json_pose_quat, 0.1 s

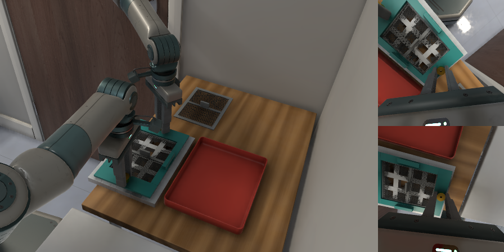R 477 136 800, 0 0 -100, -2 -100 0, 25. L 504 359 799, 0 0 -100, -75 66 0, 25. Base. Camera 761 -406 1515, -17 73 -66, 96 28 6
{"right": {"position": [0.477, 0.136, 0.800], "rotation": [0.001, 1.000, -0.010, 0.000], "gripper": 0.025}, "left": {"position": [0.504, 0.359, 0.799], "rotation": [0.000, 0.410, -0.912, 0.000], "gripper": 0.025}, "base": [0.000, 0.000, 0.000]}

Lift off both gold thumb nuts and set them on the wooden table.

{"right": {"position": [0.477, 0.135, 0.800], "rotation": [0.002, 0.959, 0.283, 0.000], "gripper": 0.017}, "left": {"position": [0.505, 0.359, 0.799], "rotation": [0.001, 0.659, -0.752, 0.000], "gripper": 0.017}}
